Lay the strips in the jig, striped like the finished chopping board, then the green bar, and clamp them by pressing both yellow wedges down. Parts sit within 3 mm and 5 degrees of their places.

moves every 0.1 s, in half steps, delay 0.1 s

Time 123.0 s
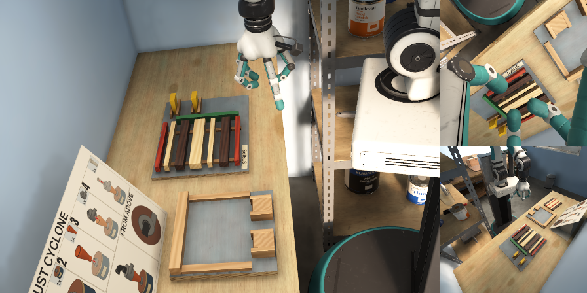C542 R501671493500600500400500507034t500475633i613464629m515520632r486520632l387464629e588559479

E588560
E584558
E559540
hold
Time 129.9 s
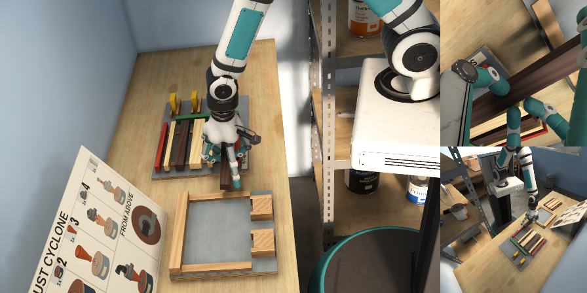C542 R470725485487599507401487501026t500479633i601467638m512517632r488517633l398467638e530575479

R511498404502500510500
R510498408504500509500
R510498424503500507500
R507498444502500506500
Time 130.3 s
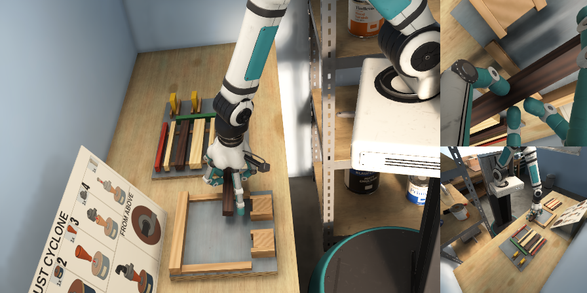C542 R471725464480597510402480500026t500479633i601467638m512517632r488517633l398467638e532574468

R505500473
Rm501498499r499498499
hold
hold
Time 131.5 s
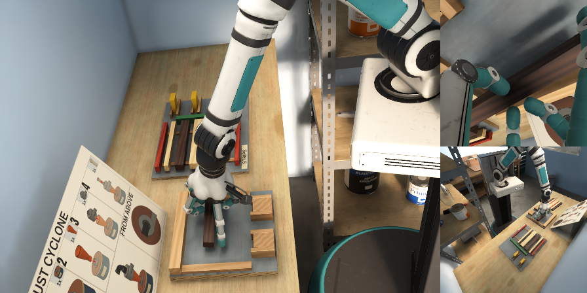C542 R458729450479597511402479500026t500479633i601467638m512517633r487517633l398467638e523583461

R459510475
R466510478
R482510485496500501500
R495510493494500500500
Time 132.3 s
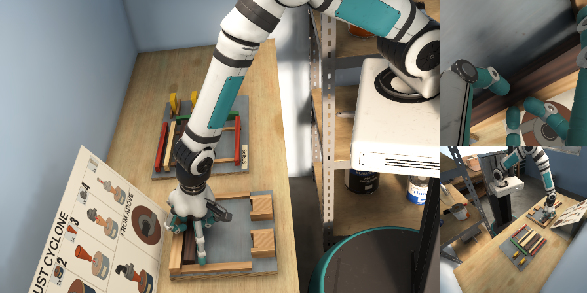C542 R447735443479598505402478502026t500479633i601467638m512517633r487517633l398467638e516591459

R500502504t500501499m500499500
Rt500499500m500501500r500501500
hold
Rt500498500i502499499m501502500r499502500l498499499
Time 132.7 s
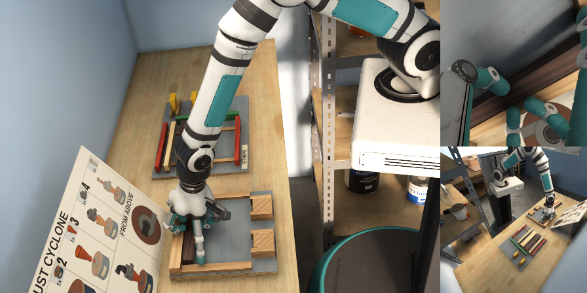C542 R446737444478598501403478503026t500479633i601467638m512517633r487517633l398467638e515591460

R501498502t500497500i507498495m502502500r498502500l494498495
Rt500498500i508498494l492497494
Ri508498494r499501500l492498494
Ri506498495
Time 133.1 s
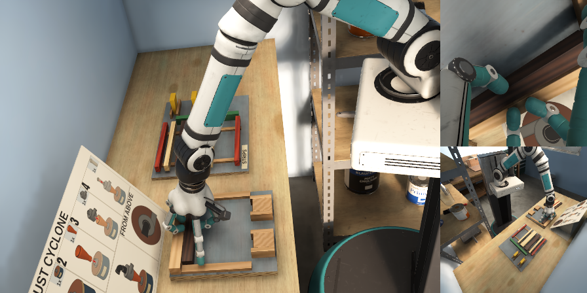C542 R446737444478598501403478503032t500476633i607465634m514519633r486519633l391465633e515591460

Rl498499498
Ri502499498l499499499
hold
Rl498500498
R503494503t500502500m499499500r502499500l499500499
R504474509499500498500t500506500m497496500r503496500
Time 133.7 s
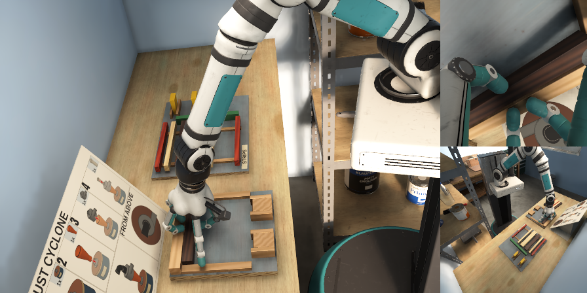C542 R446737444478598501403478503032t500476633i612463629m514519633r486519633l388464630e515591460

R505456524t500503500m498498500r502498500
R510464556500500496500t500504498i499501501m497497498r502496498l499500499
R515482586499500492500t500501500i501500500m499499500r501499500l498499498
R514494599499500492500t500502499i500500501m499498499r501498499
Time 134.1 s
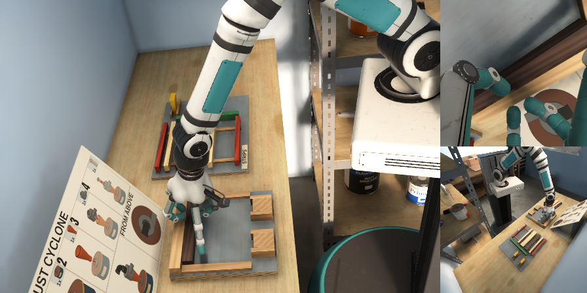C542 R447730450480598501402480503025t500480633i612463629m512517633r488516633l389464631e518586465

R515498601499500492500t500505497i495501504m497496497r503496497l501500500
R516498601501500491500t500501500i499500500m500499500r501499500l498500498
R516498601501500491500t500499501i502499498m500500501r500500501l498499498
R516498601501500491500l496499496
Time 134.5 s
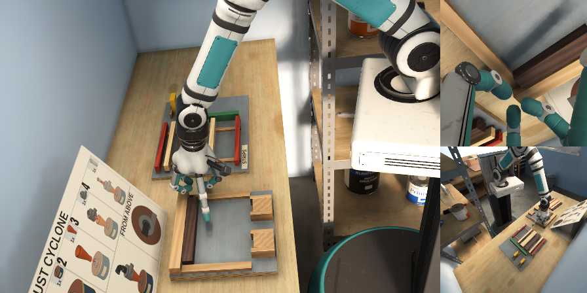C542 R451730475487599500401487503018t500483631i610464631m510514631r490514631l391465633e518585479

R516498601501502491500
R515498601502502493500
R515500601502500493500
R516500601501500491500l498499498
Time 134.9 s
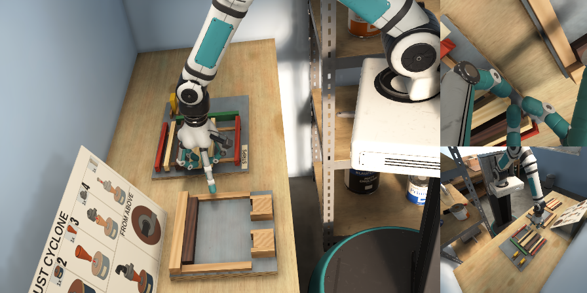C542 R453730494493600500400493503020t500482632i613463628m511515632r489514632l390464632e518585488

R515498597499500492500
R513498581500500494500
R511498558502500495500l496499496
R507498529
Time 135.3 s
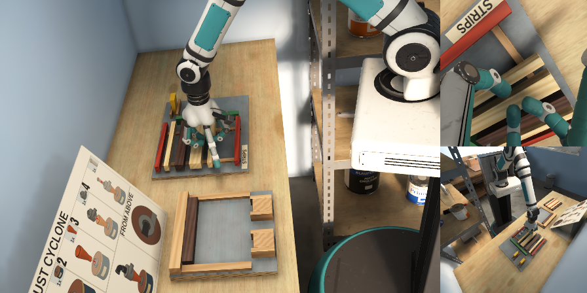C542 R456730515499600499400499503020t500481632i613463628m511515632r489514632l391464633e518587498

R502498510
hold
hold
R501498480
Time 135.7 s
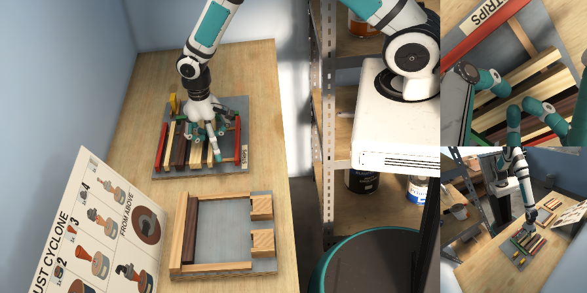C542 R457730519500600500400500503020t500481632i613463629m511515632r489514632l390465632e518588500

R500498461499502503500
R501498457
R501498463501500502500
R501498480
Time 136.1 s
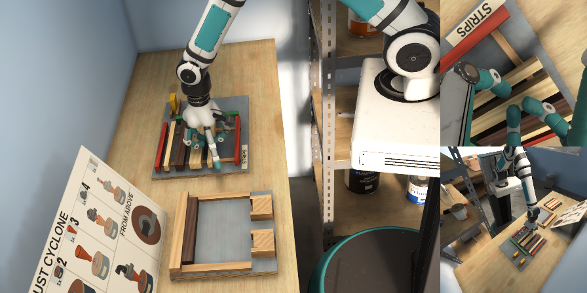C542 R457730511499600500400499504020t500481632i613463629m511515632r489514632l390465632e518587497

hold
hold
hold
hold
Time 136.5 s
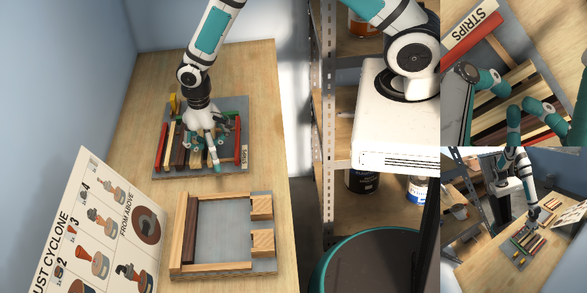C542 R457730510498600500400498504020t500481632i613463629m511515632r489514632l390465632e518586495

R503508525
R506518549499500498500
R507524564
R505524564
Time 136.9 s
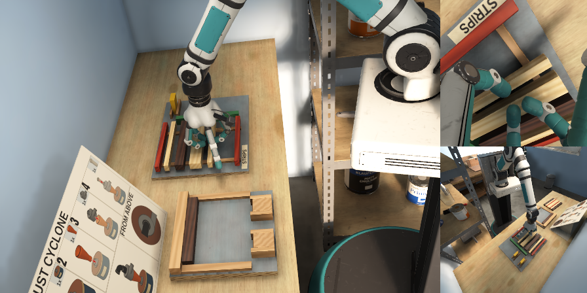C542 R457734519500600500400500504020t500481632i613463629m511515632r489514632l390465632e516590500

R505524547500500500500
R503524525
R502514510
hold
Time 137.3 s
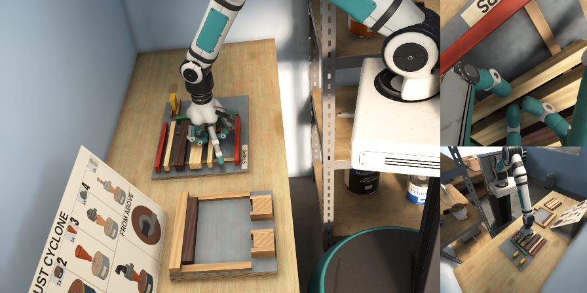C542 R457738525500600499400500504020t500481632i613463629m511514632r490514632l390465632e515593505

hold
Rt500502500m499499500r501499500l497499497
Rt500505500m497497500r503497500
hold
Rt500505500m497496500r502496500
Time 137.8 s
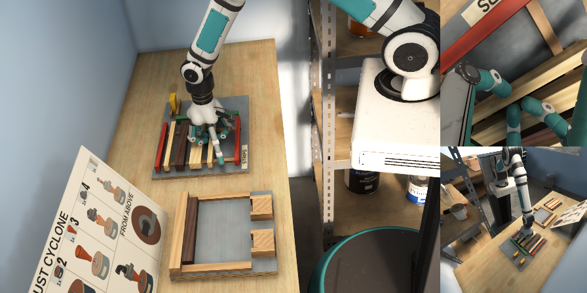C542 R457738525500600500400500504017t500483633i613463629m510514632r490513632l390465632e515594505

Rm497496500r499500500
Rt500502499i498501502m500499499r500499499
Rt500502498i495502504r501498498l499500499
Ri494502505l501500500
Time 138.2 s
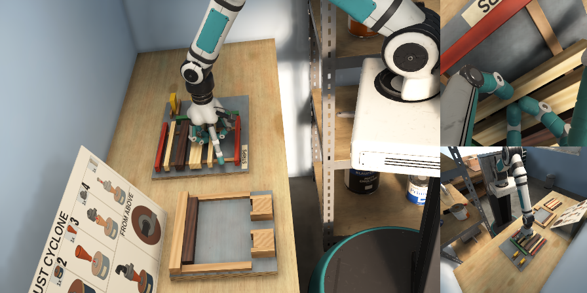C542 R458738525500600500400500504013t500486633i613463629m508512633r492512633l390465632e515593505

Ri494502505m500498498l501500501
Rt500501499r500498499
Ri496501503l499500499
hold
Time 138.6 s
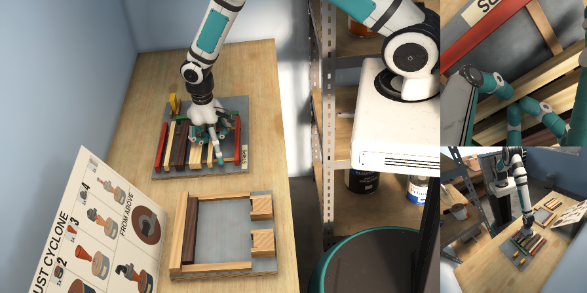C542 R457738525500600500400500504013t500486632i606465635m508512632r492512632l393465634e515594505

hold
R502474499i498501502l502500501
R500450496l503501502
R503444475i498501502r501498499l504501503
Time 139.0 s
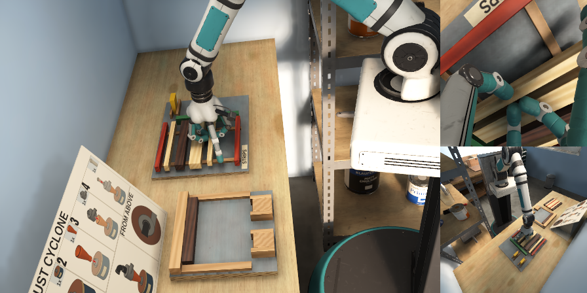C542 R457735525500600500400500504013t500486633i604466636m508512632r492512632l394466635e515592504

R506452448503500501500t500502499l504501503
R507472423504500505500
R507490410504498505500
R509498405504498505500
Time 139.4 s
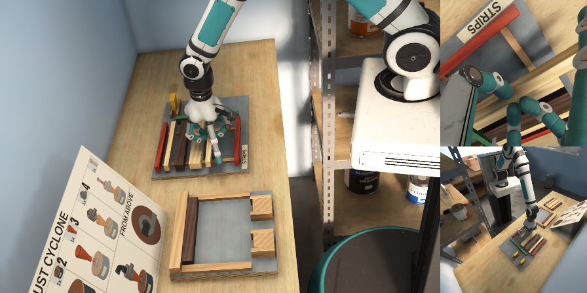C542 R459727509497600503400497503013t500486633i602467638m508512632r492512632l398467638e521583494

R509498405502500506500
R509498405502500506500
R510498407502500506500
R510498407502500506500
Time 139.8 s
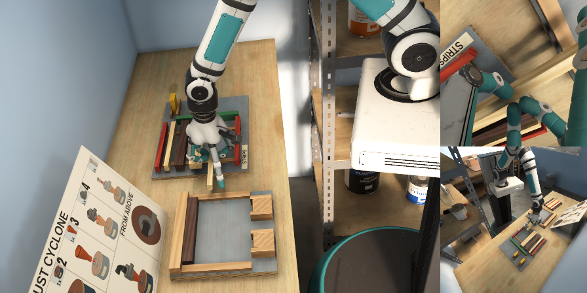C542 R460727491493600505400493503013t500486633i602467638m508512632r492512632l398467638e522581485

R510498407502498506500
R507498405503498507500
R507498405504500505500
R509496405504500505500
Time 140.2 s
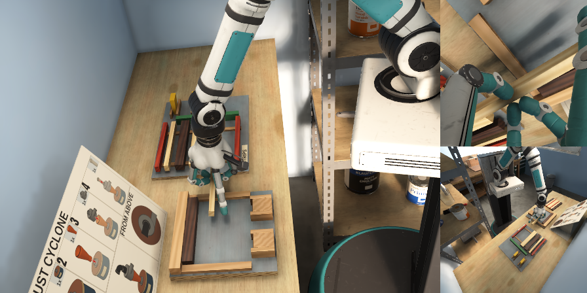C542 R461727469489599508401488502013t500486633i602467638m508512632r492512632l398467638e524580474

R509498411502500506500
R507498429502500506500
R506498447
R505498473
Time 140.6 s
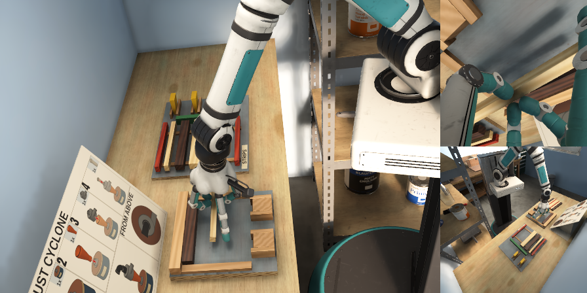C542 R462727451485598511401485502013t500486633i602467638m508512632r492512632l398467638e525580463

hold
hold
R503498501
hold
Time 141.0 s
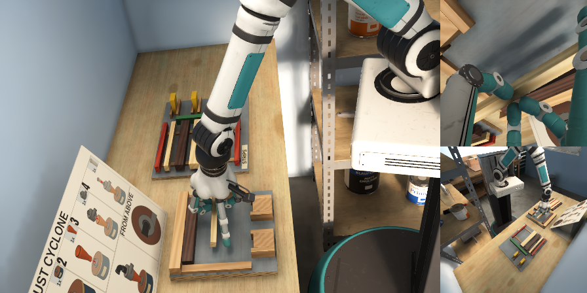C542 R462727449485598511401485502013t500486633i602467638m508512632r492512632l398467638e526581461

R495502498
R484510491
R473516485
R468518482499498503500
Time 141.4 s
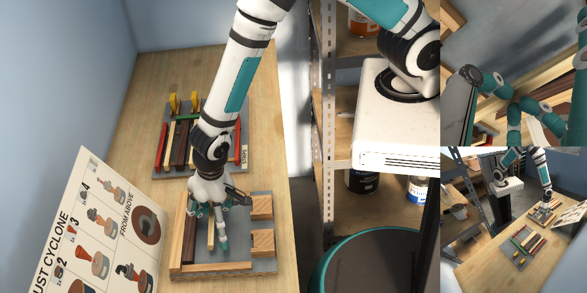C542 R460729447485598511401485502013t500486633i602467638m508512632r492512632l398467638e524582460

R470518483
R475514486
R482512487
R493512492496500500500
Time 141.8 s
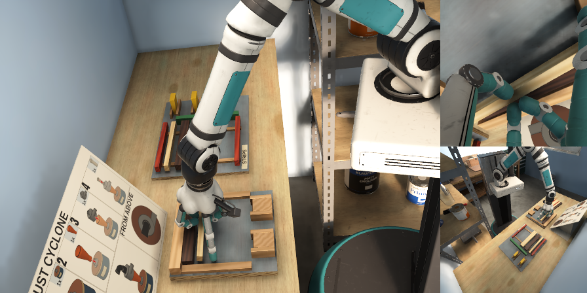C542 R453733443484598510401484501013t500486633i602467638m508512632r492512632l398467638e518589457

R499512496492500501500
R498510501490500502500
R497508503489500500500t500502498m501499500
R496508506489500500500
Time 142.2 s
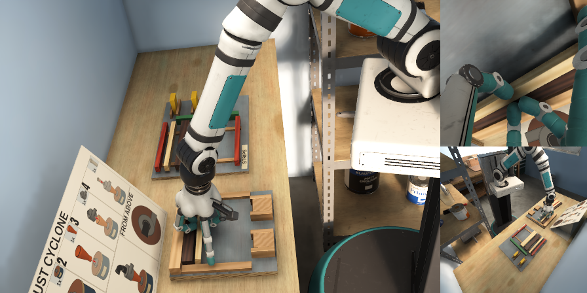C542 R452736443485599503401484502013t500486633i602467638m508512632r492512632l398467638e516590459

R496506506492500501500t500501499m500499500r500499499
Rt500500501m500500499r499500500
Rt500499500m500500499
Rt500497500i502499498m501502500r499502500l497499498
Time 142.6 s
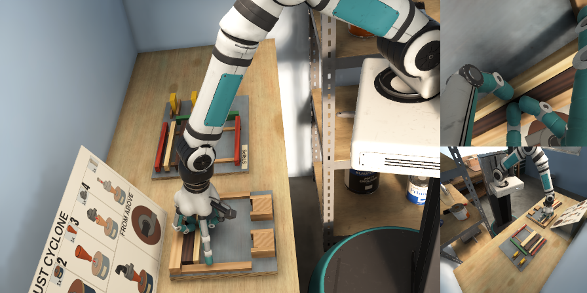C542 R451737443484599500401484503013t500486633i602467638m508512632r492512632l398467638e515591460

Rt500496500i506498495m502503501r498503500l493498495
Ri508497493l492497493
Ri508497494l493498494
Ri506498495l496499496
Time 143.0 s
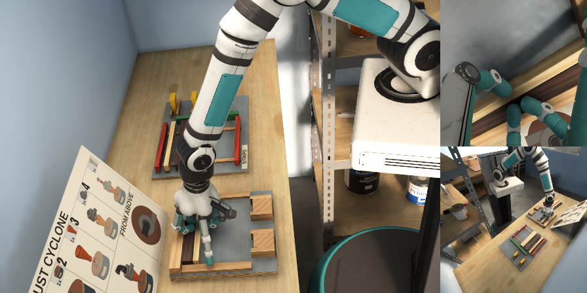C542 R451737443484599500401484503020t500482633i609464632m510514632r490514632l392465633e515591460

hold
hold
R505472509m501500500
R509450524
R519460557500500496500
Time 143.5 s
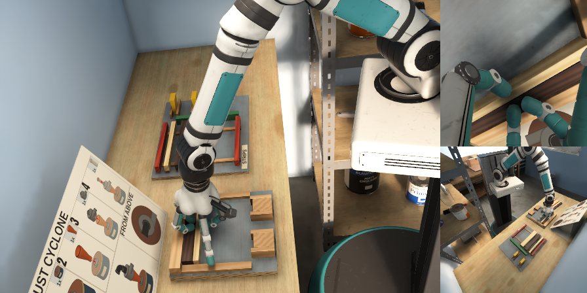C542 R451733444484599500401484502020t500482633i612463630m511515633r490515632l391465633e518587462

R530482585500500494500
R535494598500500494500
R535498600500500494500
R535498600500500494500
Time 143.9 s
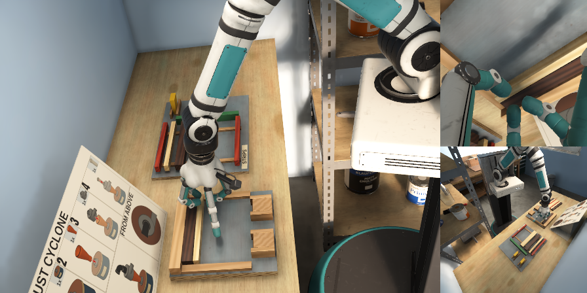C542 R457730460488599500401488503020t500482633i612463630m511515633r490515632l391465633e521583470

R535498600500500494500
R535498600502500493500
R535498600
R535500600502502495500
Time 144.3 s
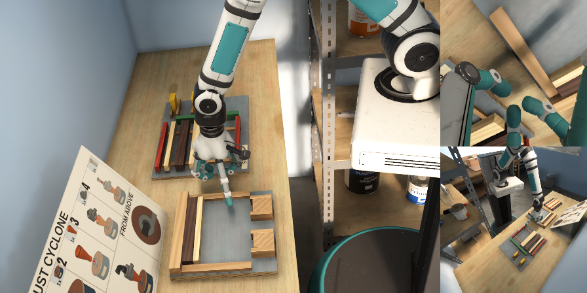C542 R465730485493600499400493502020t500482633i612463630m511515633r490515632l391465633e523580485

R534498601502502493500
R534498601500500494500
R534498596500500494500
R530498581
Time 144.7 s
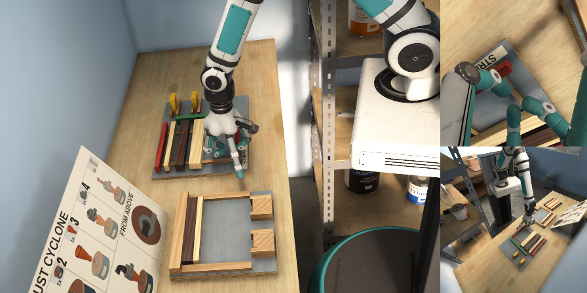C542 R472730505497600499400497503020t500482633i612463630m511515633r490515632l391465633e525580493

R523498560501500497500
R512500532501500497500
R504500509
hold
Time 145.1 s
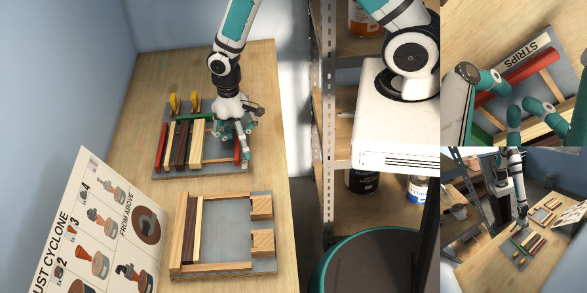C542 R476730518500600499400500503020t500482633i612463630m511515633r490515632l391465633e526580500

hold
R502510512
R503520525500502500500
R502526529
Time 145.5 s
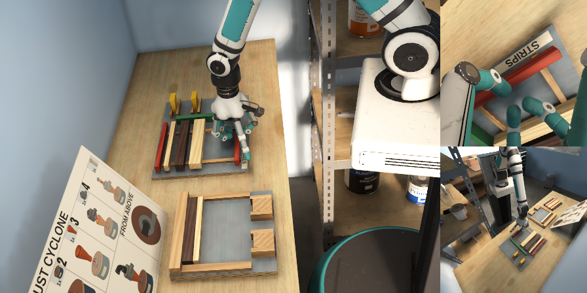C542 R476731519500600500400500503020t500482633i612463630m511515633r490515632l391465633e526581501

R501526525
R502524516
R503518507
R503510501
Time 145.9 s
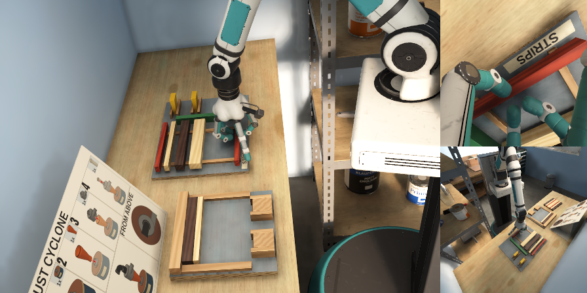C542 R476738524500600499400500504020t500482633i612463630m511515633r490515632l391465633e522586506

hold
hold
Rt500502500m499499500r501499500l496499496
Rt500505500m497496500r503496500
Rt500505500
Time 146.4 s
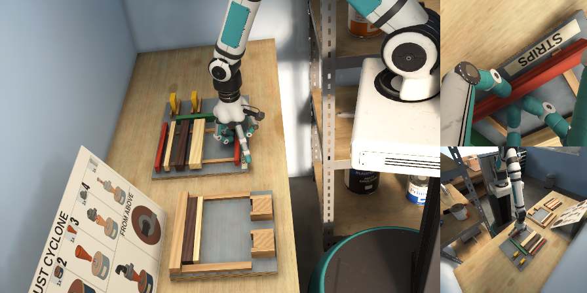C542 R476738524500600499400500504019t500483633i612463630m511514633r490514632l391465633e522586506

Rt500505500m497496500r503496500
Rt500501499m499500499r500500499
Rt500502498i498501502m499498498r500498498l497499497
Ri495502504l499499499
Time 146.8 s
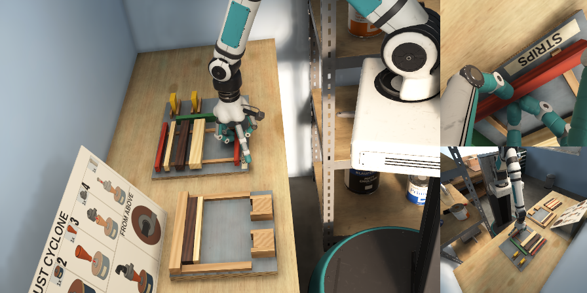C542 R476738524500600499400500504013t500486634i612463630m509512634r492512633l391465633e522586506

Rt500503499i495502505r501497499
Ri495502505l500499500
Ri495501504l500501500
Ri499500501m499497498
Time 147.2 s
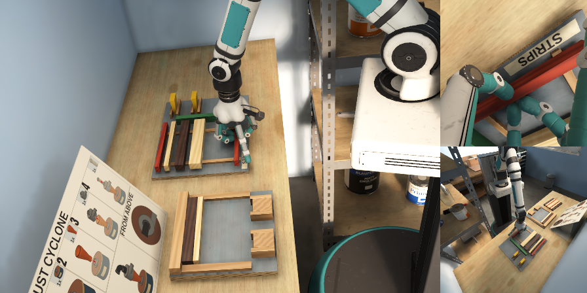C542 R476738524500600499400500504013t500486633i607465634m508512633r492512633l392464634e522586506

hold
Ri500500499r501497498l502500501
R503496501i501500499l503500502
R503474501i500500499l504501503
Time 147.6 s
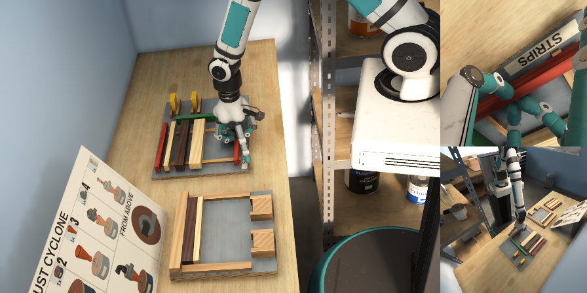C542 R476738524500600499400500504013t500486633i605466636m508512633r492512633l394466635e522586505

R500452496t500503498i497501502l504501503
R496446474503500501500
R493454447503500503500
R487472426504500505500
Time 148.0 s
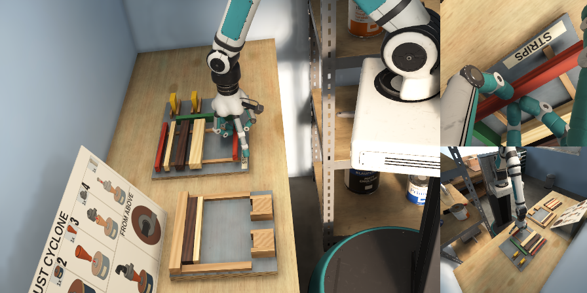C542 R476730522500600500400500504013t500486634i604466636m508512633r492512633l397466637e526581502

R486490411504498505500
R486498405502498506500
R484498406502500506500
R486498407502500506500
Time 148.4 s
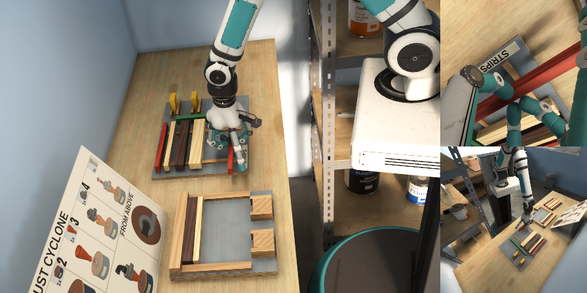C542 R472727503496600503400496503013t500486634i603467637m508512633r492512633l398467638e527577491

R486498407503498507500
R486498407503498507500
R486498407502500506500t500503497i499500501m500497499r501497498
R484498408502500506500
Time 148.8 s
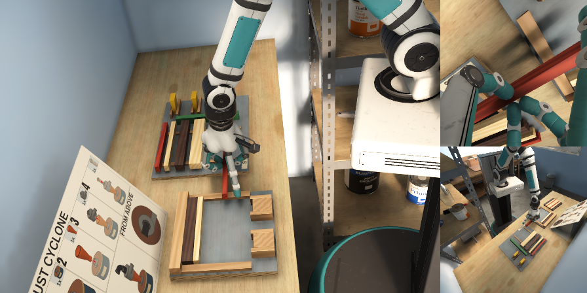C542 R468727479491599507400490502013t500486634i603467637m508512633r492512633l398467638e526577476

R484498408502498506500
R486498407502498506500
R486498411502500506500
R490498429501500504500
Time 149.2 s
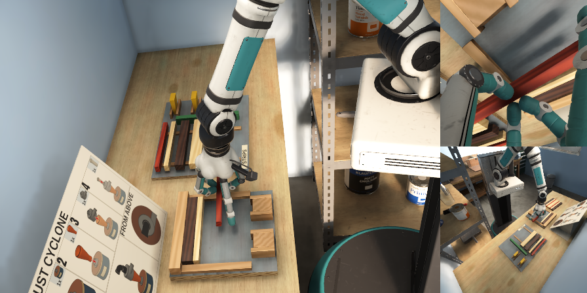C542 R464727458487599509401486501013t500486633i602467638m508512633r492512633l398467638e526579465

R493498447501500504500
R496498474
hold
hold
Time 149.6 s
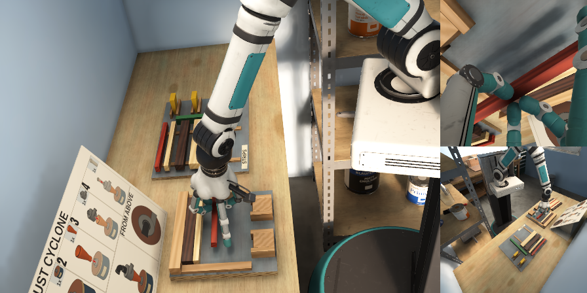C542 R462727449485598511401484501013t500486633i602467638m508512633r492512633l398467638e526580461

hold
hold
R489510489
R477522479500498500500
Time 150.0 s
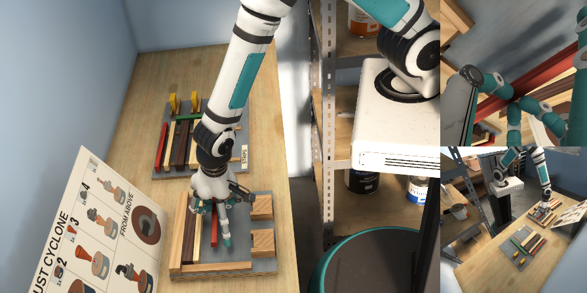C542 R463727449485598511401484501013t500486633i602467638m508512633r492512633l398467638e526580461

R471526475
R474524478
R486520486496500501500
R495514493494500502500
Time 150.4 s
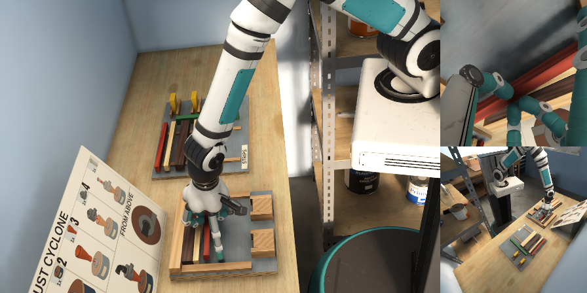C542 R456733443485598510401485500013t500486633i602467638m508512633r492512633l398467638e519588457

R500510500490500502500
R499510503487500500500
R497508503489500500500
R495506504492500501500t500502498m500498499r500497498
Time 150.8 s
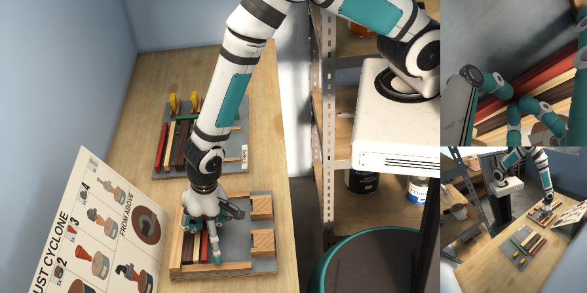C542 R455736443484599504401484502013t500486633i602467638m508512633r492512633l398467638e518589458

R498502505t500501500m500499500r500499500
Rt500499500m500501500r500501500
Rm501501500
Rt500499500r499502500
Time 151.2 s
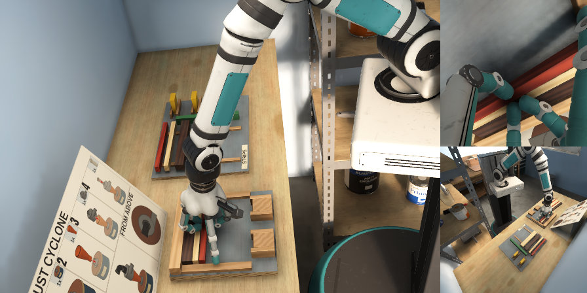C542 R455737443484599501401484502013t500486633i602467638m509512633r492512633l398467638e517589460

Rt500496500i505498496m502503500r498503500l495498496
Ri508498494r498502500l492498494
Ri509497493l491497493
Ri507498494l494498495
